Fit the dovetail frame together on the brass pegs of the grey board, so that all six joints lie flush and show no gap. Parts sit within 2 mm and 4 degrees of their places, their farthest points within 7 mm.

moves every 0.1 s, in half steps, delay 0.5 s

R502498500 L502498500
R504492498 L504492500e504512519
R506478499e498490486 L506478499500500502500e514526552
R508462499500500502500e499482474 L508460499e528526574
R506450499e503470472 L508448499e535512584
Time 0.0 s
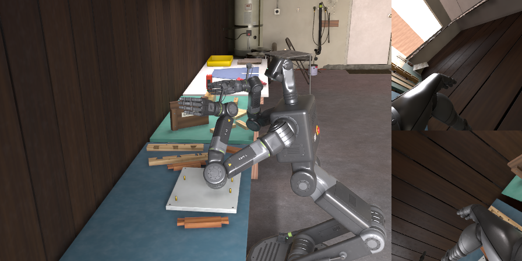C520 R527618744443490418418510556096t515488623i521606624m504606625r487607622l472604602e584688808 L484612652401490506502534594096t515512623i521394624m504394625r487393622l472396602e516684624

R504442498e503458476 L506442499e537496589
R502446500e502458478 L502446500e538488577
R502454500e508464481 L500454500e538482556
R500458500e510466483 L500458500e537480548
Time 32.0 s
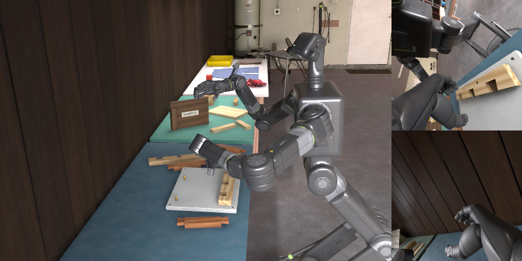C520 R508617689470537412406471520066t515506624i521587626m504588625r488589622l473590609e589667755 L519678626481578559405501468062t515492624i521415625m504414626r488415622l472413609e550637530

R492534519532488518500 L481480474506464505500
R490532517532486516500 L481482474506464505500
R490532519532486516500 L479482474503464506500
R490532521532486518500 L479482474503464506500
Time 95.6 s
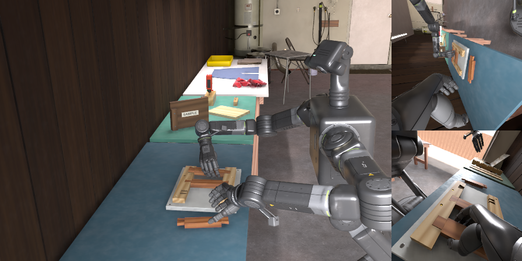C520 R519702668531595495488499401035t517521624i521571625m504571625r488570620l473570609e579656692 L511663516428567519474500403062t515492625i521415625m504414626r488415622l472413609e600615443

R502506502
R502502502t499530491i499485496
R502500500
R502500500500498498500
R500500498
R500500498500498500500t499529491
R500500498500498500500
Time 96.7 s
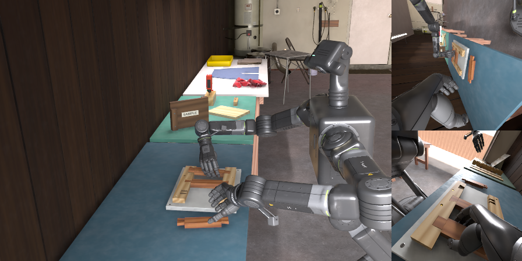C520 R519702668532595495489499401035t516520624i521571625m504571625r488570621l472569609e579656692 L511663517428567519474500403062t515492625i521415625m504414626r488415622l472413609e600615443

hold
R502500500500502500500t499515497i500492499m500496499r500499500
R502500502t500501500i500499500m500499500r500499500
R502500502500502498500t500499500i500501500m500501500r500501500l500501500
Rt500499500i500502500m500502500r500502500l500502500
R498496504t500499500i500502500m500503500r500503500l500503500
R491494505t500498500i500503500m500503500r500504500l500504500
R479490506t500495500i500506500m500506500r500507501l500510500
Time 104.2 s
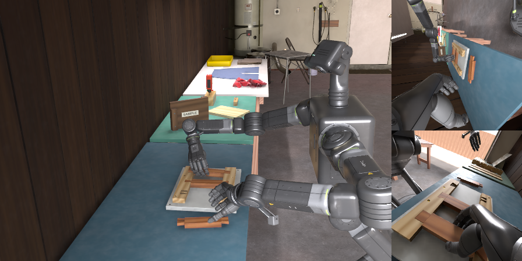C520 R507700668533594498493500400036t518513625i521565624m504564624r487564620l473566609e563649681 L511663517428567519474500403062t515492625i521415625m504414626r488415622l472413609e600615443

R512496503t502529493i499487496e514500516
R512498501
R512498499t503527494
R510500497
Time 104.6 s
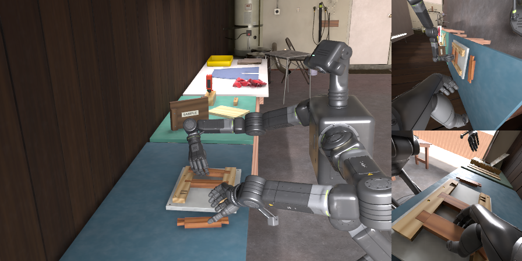C520 R507700669532595496490499401036t516517625i521568625m504567625r487566621l473565609e565649682 L511663516428567519475500403062t515492625i521415625m504414626r488415622l472413609e600615443

R508500497
R508502497500498498500t505528494i501488497
R509502495
R508504497
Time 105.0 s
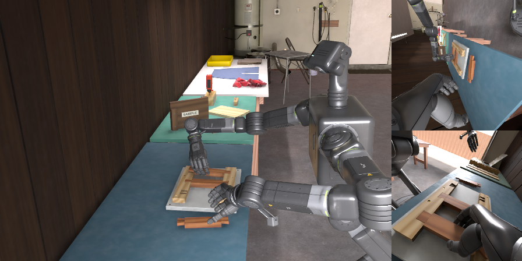C520 R508699669532595495489499401035t515517625i520568625m503568625r488567621l472566609e567649685 L510663517428567519475500403062t515492625i521415625m504414626r488415622l472413609e600615443

R508504499t507528494l499500500
R508504499498498500500
hold
R508504499500500498500
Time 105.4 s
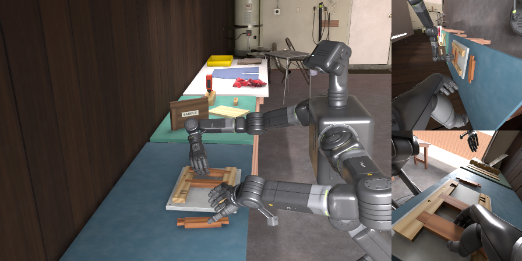C520 R508699668532595496490499401036t514517625i520568625m503567625r488566621l472566609e567650684 L511663517428567519474500403062t515492625i521415625m504414626r488415622l472413609e600615443

hold
hold
R508504501t507528494r500497499l501500500
R506504503
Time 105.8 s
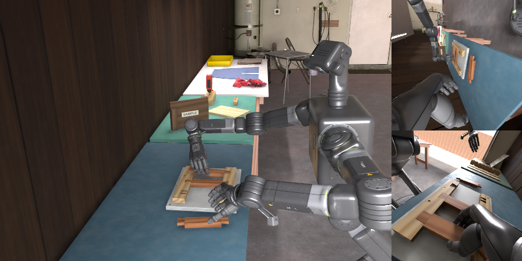C520 R508700668531595496491498400036t515517625i521568625m504567625r488566621l472566609e567650684 L511663517428567519474500403062t515492625i521415625m504414626r488415622l472413609e600615443

R506504503
R506504505
R504504504t507527494
R504504504
R506506505500502500500
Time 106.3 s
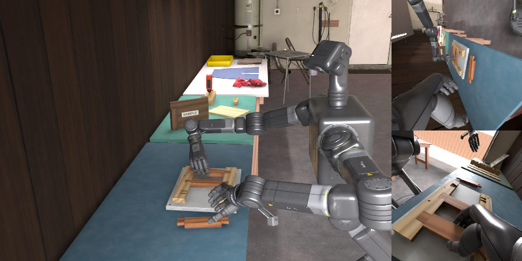C520 R508700668532595496491499400036t516517625i521568625m504567625r488566621l472566609e566649684 L511663517428567519474500403062t515492625i521415625m504414626r488415622l472413609e600615443

R506508505
R503510506
hold
R504514504
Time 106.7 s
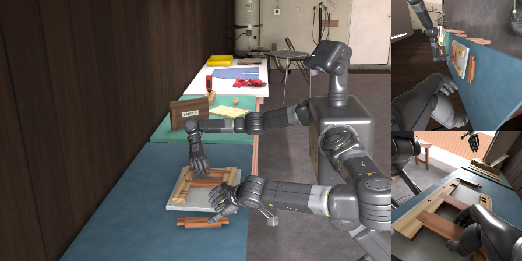C520 R508700669532595496491499400035t517517625i521568625m504567625r488567621l473566609e565649683 L511663517428567519474500403062t515492625i521415625m504414626r488415622l472413609e600615443

R504516504t506528493i499486496m501492497
hold
Rt504530493
Rt503531492i499485496m500492497
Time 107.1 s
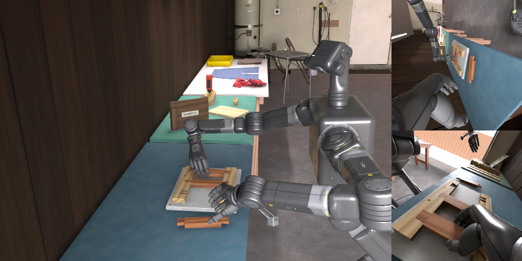C520 R508700669532595495491498400035t518517625i521568625m504567625r488567621l473566609e565649683 L511663516428567519474500403062t515492625i521415625m504414626r488415622l472413609e600615443

Rl500499500
hold
hold
R508512503
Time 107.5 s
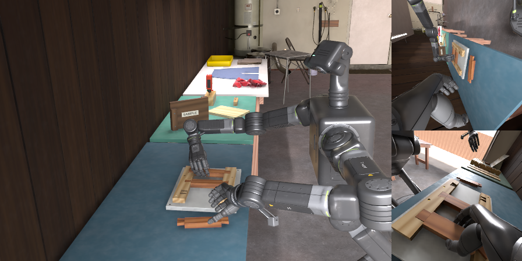C520 R507701669532595496491498400035t520517625i521568625m505567624r488566621l473566609e565649682 L511663516428567519474500403062t515492625i521415625m504414626r488415622l472413609e600615443

R510514501500502502500t502530492
R512518501502502502500
R514520502502502502500
R512522501502502502500
R510524501500502502500
R510526501500502502500
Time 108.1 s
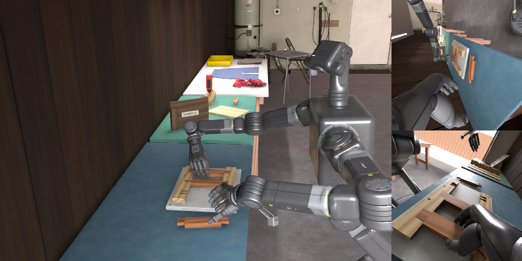C520 R508701669531595496491498400035t520518625i521568625m504567624r488566621l472566609e566650683 L511663516428567519474500403062t515492625i521415625m504414626r488415622l472413609e600615443

R506526503t498532491i500489497m500496499r500499500
R504526504
R502526504
Rt499532491i500488497m500495499r500500501
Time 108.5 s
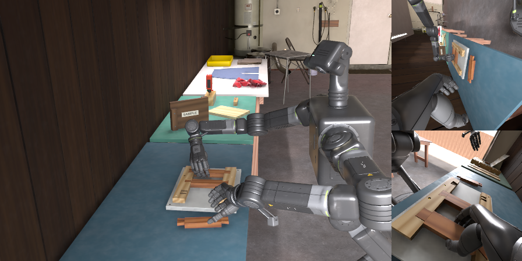C520 R508702668528596496491499400035t519517625i520567625m504567624r488566620l472566609e568651685 L511663516428567519474500403062t515492625i521415625m504414626r488415622l472413609e600615443

hold
hold
R502512502t499517497i500494499m500497500
R502502502t499500500i499500500m500499500r499500500
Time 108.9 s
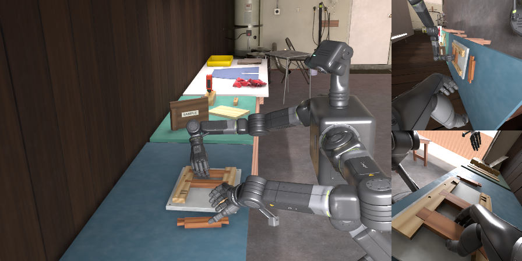C520 R508703669526596496490498400035t519517625i520568625m504567624r488566620l472566609e568651685 L511663516428567519474500403062t515492625i521415625m504414626r488415622l472413609e600615443

R502496502t500499500i500501500m500501500r500501500l500501500
R502490502t500499500i500502500m500502500r500502500l500502500
Rt500499500i500502500m500502500r500503500l500503500
Rt500498500i500503500m500503500r500503500l500504500
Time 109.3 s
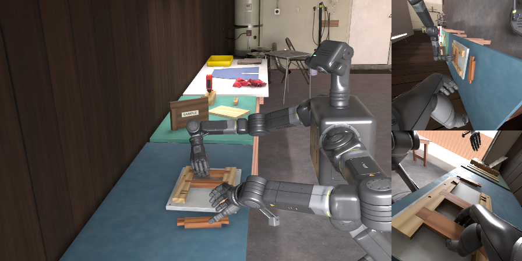C520 R508703669526596495490498400035t519517625i521568625m504568624r488567620l472566609e568651685 L511663516428567519474500403062t515492625i521415625m504414626r488415622l472413609e600615443

R502498500t499494499i500509500m500509500r500510501l500512500
Rt497497500m500509501r500510501l500512500
Rt497500500l500510500
Rm500503501r500504501l500505500
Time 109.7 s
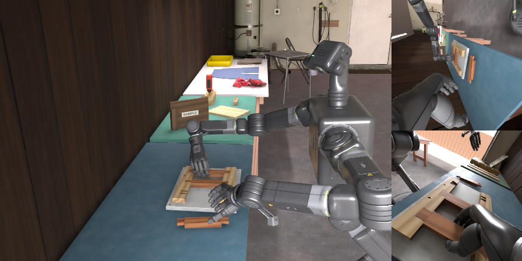C520 R508701669528596496490499401040t519515625i521571625m504570624r488569620l472568609e568651685 L511663517428567519474500403062t515492625i521415625m504414626r488415622l472413609e600615443

Rt499502500
R502496500t499501500m500501500 L503500510t500499500r500502500l500502500
R500490502 L501506524t500492500i500504500m501502500
R500472502 L499514548500496500500t500498500i500502500
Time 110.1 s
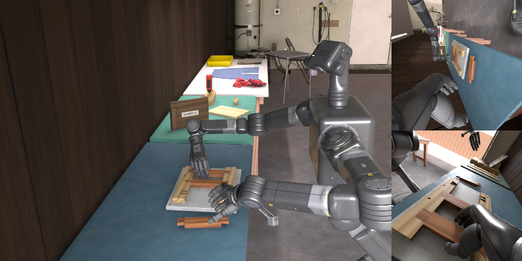C520 R508701669528596496490499401053t517511625i521579625m504579625r488579621l472580610e568651685 L511663517428567519474500403062t515492625i521415625m504414626r488415622l472413609e600615443

R498448502 L492522574500494500500t500494500i500503500m500503500
R504440500500506504500 L484524591500492500500t500502500i501500500m500501500
R518446498495514508500 L479526596500488500500
R530458497493522511500 L475526596500486500500e408556534
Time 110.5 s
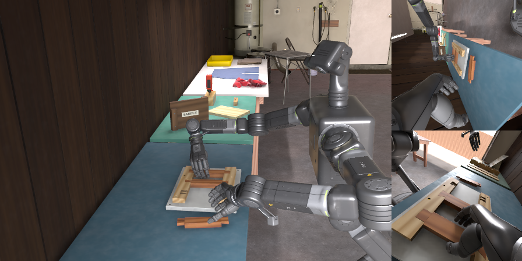C520 R508701669528596496490499401052t515513625i521579625m504580625r488581622l472583610e568651685 L511664519428567519474500403060t515490625i521415625m504415626r488416622l472415609e599615443

R534470500493528513500e580514555 L477526602500486502500
R536480498492532515500e589512554 L480528608498486502500i499500500
R537488496492532517500 L492534608498484500500
R535490496496532518500 L509538604500482500500
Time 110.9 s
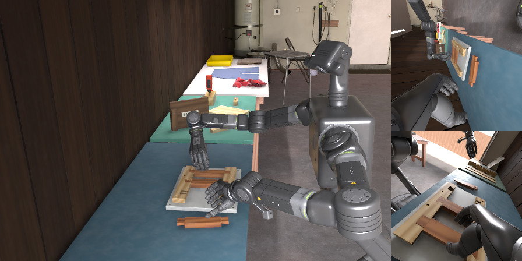C520 R509690668525597494485498401052t515513625i521579625m504580625r488581622l472583610e572650690 L507669536428568515480500402056t515488625i521417625m504417626r488417622l472415609e584625446

R535492494498532518500 L530548596500484500500
R537492494498532518500 L542556579500486502500
R537494492500530520500 L541564553500490502500
R535496492504530519500 L529564527
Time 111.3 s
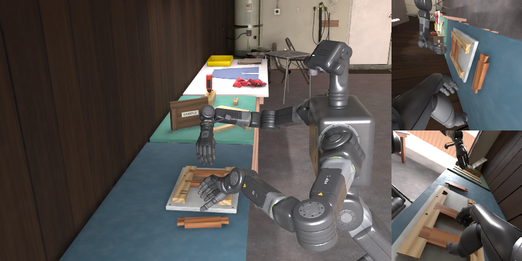C520 R515686667512598485465490407052t515513625i521580625m504580625r488581622l472583610e590652701 L503676557427568507490499401057t515489625i521417625m504417626r488417622l472415609e564639458

R533498490506532519500 L511548507
R533500490506532517500 L500526498
R535506490508532517500 L498510496
R533512490508528515500
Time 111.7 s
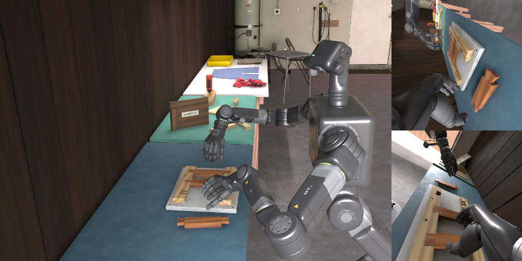C520 R522684667495599484446483417052t515513625i521580625m504580625r488581622l472583610e610650709 L510687574426568500500500400057t515489625i521417625m504417626r488417622l472415609e557658474

R529528489505518511500
R519538492501510506500
R509532495
R502518498
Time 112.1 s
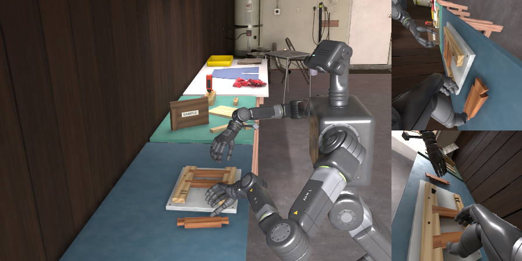C520 R528685665479598492431480431052t515513625i521580625m504580625r488581622l472583610e626639714 L511694576426567499501500400057t515489625i521417625m504417626r488417622l472415609e559662475

R500508500
hold
hold
R498498498
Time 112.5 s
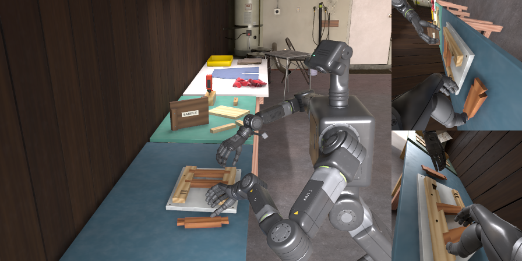C520 R533691664473596496426477437052t515513625i521580625m504580625r488581622l472583610e630633715 L511694575426567499501500400057t515489625i521417625m504417626r488417622l472415609e559662475

hold
hold
L498500498
hold
hold
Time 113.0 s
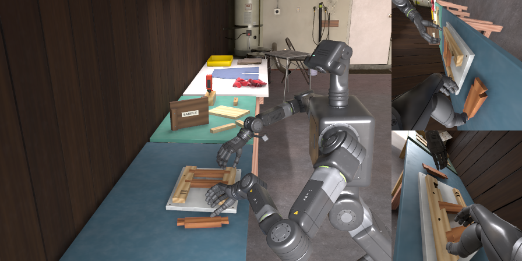C520 R533692664474596496426477437052t515513625i521580625m504580625r488581622l472583610e630634715 L511694575426567499501500400057t515489625i521417625m504417626r488417622l472415609e559662475

L490504497500500496500
L482510496501500492500
L474516495502500486500
L470522497502500478500
L466530496501498474500
L470536499501498474500
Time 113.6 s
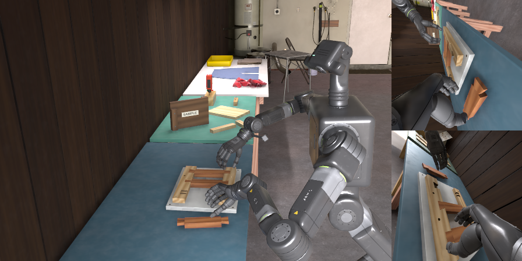C520 R533692664474596496426477437052t515513625i521580625m504580625r488581622l472583610e630634715 L511694575426567499500500400057t515489625i521417625m504417626r488417622l472415609e559662475

L480534498502500482500
L490528499501500492500t500498500i500503500m500503500r500503500l500503500
L496518498t500492500i500508500m500509500r500508500l500508500
L498510500t500489500i500512500m500512500r500512500l500512500
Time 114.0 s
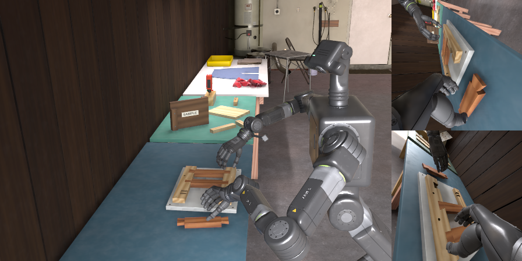C520 R533692664474596496426477437052t515513625i521580625m504580625r488581622l472583610e630634715 L506699575435576500501500400057t515489625i521417625m504417626r488417622l472415609e555659476

Lt500489500i500512500m500512500r500512500l500511500
Lt500495500i501506500m500506500r500505500l500505500
Lt500500499i501501499m500502499r500504500l500504500
Lt501483496i500508498m500505498r500504500l500504500
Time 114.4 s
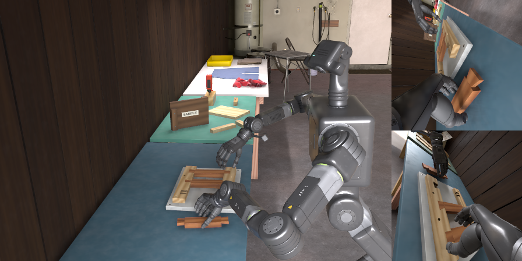C520 R533692664474596496426477437052t515513625i521580625m504580625r488581622l472583610e630634715 L502706575443582500501501400055t515488625i521419625m504418626r488418622l472417609e554659478

Lt503467490i500517496m500509497
Lt504456482i500524493m500513495
Lt504459483m500514495
L500498496i499526492m501516494r500507498l500501500
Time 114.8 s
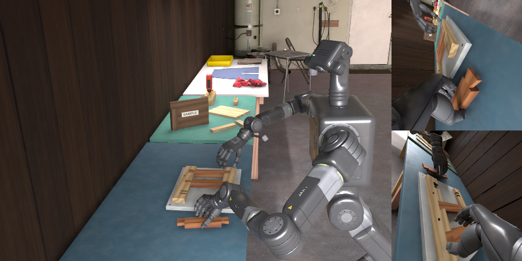C520 R533692664474596496426477437052t515513625i521580625m504580625r488581622l472583610e630634715 L502706575443582500501501400038t515481625i521428626m504428626r488430622l472428609e554659478

L500494496t503463485i499525493m501516495
L500476496t502466488i499522494m501515496
L500448498t501473491i500519495m500513496r500499500
L500430514500502500500t500481495i500514497m500510497r500497501
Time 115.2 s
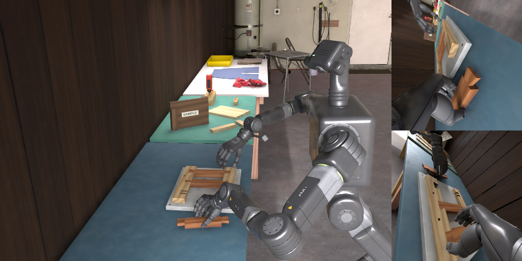C520 R533692664474596496426477437052t515513625i521580625m504580625r488581622l472583610e630634715 L502706575443582500501501400035t516477624i521427625m504427626r487433622l472432609e554659478

L502420538500506500500t499485496i500512497
L503436567500510500500t499483496i500513497r500499501
L502462591500512498500t500481495i500514497r500501500
L503488603500514498500t501473493i500516497m500510497e452504587
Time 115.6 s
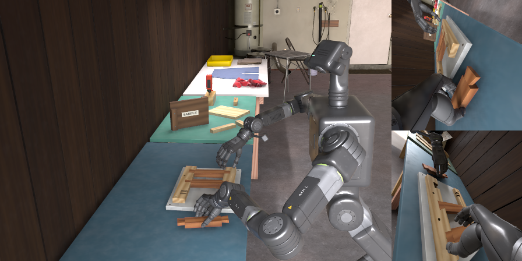C520 R533693664474596496426477437052t515513625i521580625m504580625r488581622l472583610e630634715 L502703575443582500501501400035t516477624i520427626m504427626r487440620l472433609e553657477

L502496607500514500500t502469491i500517496m500511497e458504592
L503502605500514500500t502468490i500518495m501512496r500499500e468506591
L505510599502512500500t502469490m501512496e476508590
L505518581502510500500t502471491
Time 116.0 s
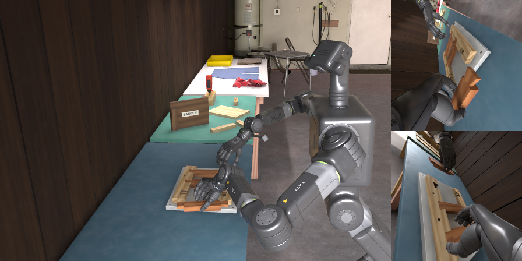C520 R533692664474596496426477437052t515513625i521580625m504580625r488581622l472583610e630634715 L502690585444582503496501400036t515479624i520428625m504428626r487437621l472433609e544654487

L504524553t502472491i499517495m500511496r500501500
L501522526t502473492i499516496
L501516508t502474493m500511497
L502508500i499515496m500510497r500499500
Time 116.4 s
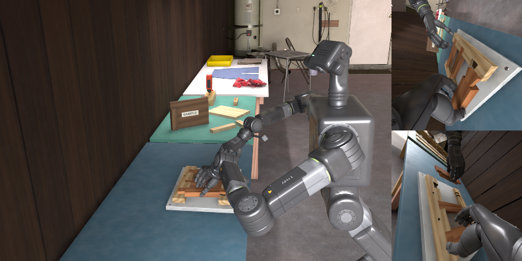C520 R533692664474596496426477437052t515513625i521580625m504580625r488581622l472583610e630634715 L503690608445583508486500401035t515478624i521428626m504428626r487437621l472433609e537655506

Lt501475493
hold
Lt501476494i500515497r500501500
hold
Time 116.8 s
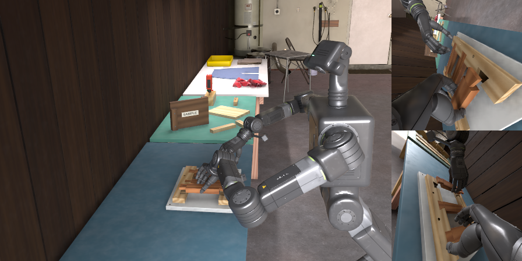C520 R533693664474596496426477437052t515513625i521580625m504580625r488581622l472583610e630634715 L503695618445583510483501401035t515479624i521428625m504428626r487438621l472433609e536658513

hold
Lr500499500
hold
Lt501477494i500514497
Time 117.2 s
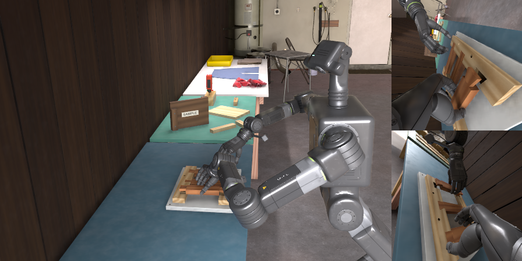C520 R533693664474596496426477437052t515513625i521580625m504580625r488581622l472583610e630634715 L503696618445583510483501401036t515479624i520428625m504428626r487437621l472433609e537658513

hold
Lt501478494r500501500
hold
Lt501477494
hold
Lt502476493i499515496r500499500
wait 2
R504506498 L502496500502500502500t502475493r500501500
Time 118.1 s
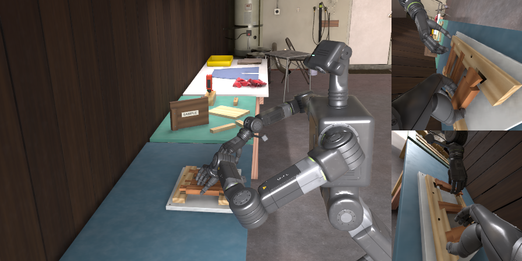C520 R533693664474596496426477437052t515513625i521580625m504580625r488581622l472583610e630634715 L503696618445583510483501401036t515479624i521428626m504428626r487438621l472433609e537658513

R506514497 L504496500t502474493
R506518497 L504496500502500502500
R502518496 L502498500502500504500r500499500
R500518498
R500524500 L500500498
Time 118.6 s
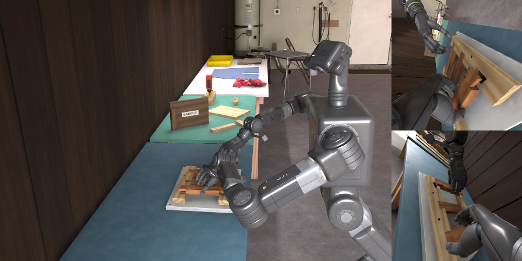C520 R533693664474596496426477437052t515513625i521580625m504580625r488581622l472583610e630634715 L503695619445583510483501401036t515479624i521428626m504428626r487437621l472433609e537658513

R500528500 L498504498
R500532500 L498506500r500501500
L498506500
L498504502500500498500
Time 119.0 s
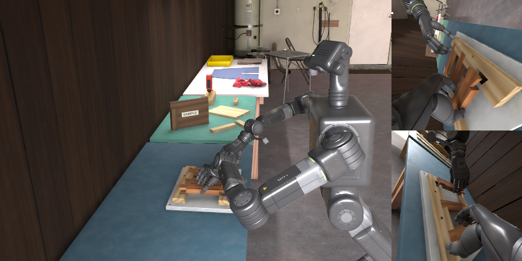C520 R533696664473596497426477437052t515513624i521580625m504580625r488581622l472583610e630635715 L504695619443581511483502401036t515479624i521428626m504428626r487437621l472433609e537659513

L496504502498500496500
R496530498t502497501 L496504502499500494500
L494506499499500494500
Rt502497501 L494510499
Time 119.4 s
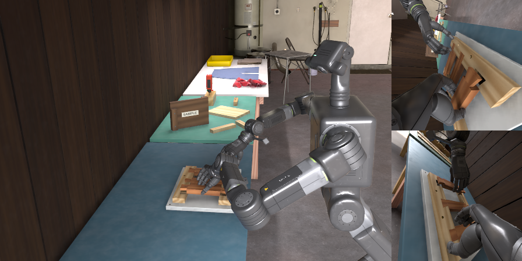C520 R534696664474597498425479437049t514515624i521580625m504580625r488581622l472583610e630636715 L504696619443581511483502401036t515479624i521428626m504428626r487437621l472433609e537659513

L494508501500500498500
Rt502497501
Rt502496502
hold
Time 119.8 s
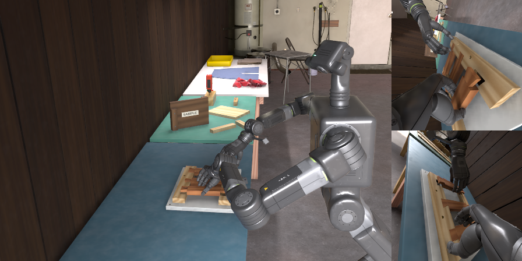C520 R534696664475597498425479437050t514515624i521580625m504580625r488581622l472583610e630636715 L504697619446583511483502401036t515479624i521428626m504428626r487438621l472433609e537659514

hold
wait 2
Rt502496501 L498502502500500502500
Rt502495501 L498500502500502504500
hold
